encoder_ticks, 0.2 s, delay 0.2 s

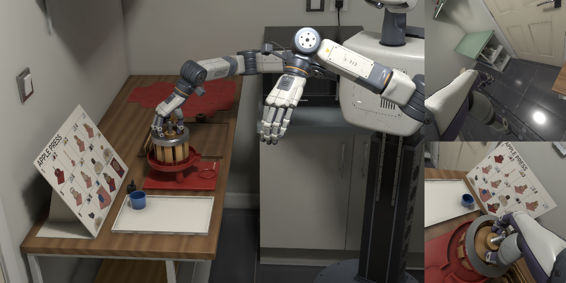R joints -43 70 52 106 59 -69 31, 420 -613 178, -1 -1 -100, 87 -50 0, 45, tips 15 17 124, 24 76 125, 6 76 125, -10 40 65, -22 40 57. L joints 102 1 -69 68 59 -98 61, 621 -71 417, 0 0 -100, -100 0 0, 96, tips 15 12 123, 21 -106 124, 4 -106 125, -13 -107 122, -28 -104 102. Torso joints 720. Base. Camera 1753 583 1059, -71 -54 -46, -59 81 -4
1555,2842,2645,3251,2718,1265,2401,45,15,17,124,24,76,125,6,76,125,-10,40,65,-22,40,57,3213,2060,1261,2826,2724,931,2737,96,15,12,123,21,-106,124,4,-106,125,-13,-107,122,-28,-104,102,720,0,0,2048

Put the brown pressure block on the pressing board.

1585,2860,2710,3252,2753,1177,2374,45,15,17,124,24,76,125,7,77,125,-10,41,65,-22,39,59,3213,2060,1262,2827,2724,931,2737,96,15,12,123,21,-106,124,4,-106,125,-13,-107,122,-28,-104,102,720,0,0,2048
